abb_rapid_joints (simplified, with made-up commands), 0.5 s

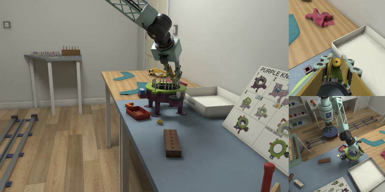R joints 10 67 59 55 44 -96, 1191 1 920, 45 50 -74, 75 -67 0, 24. Torso joints 160. Camera 707 -1201 1177, 25 93 -28, 97 -25 2
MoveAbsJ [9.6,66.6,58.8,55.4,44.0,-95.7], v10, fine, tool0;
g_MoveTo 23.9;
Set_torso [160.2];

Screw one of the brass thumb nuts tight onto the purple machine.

MoveAbsJ [9.4,66.5,58.6,54.6,43.9,-95.0], v10, fine, tool0;
g_MoveTo 38.9;
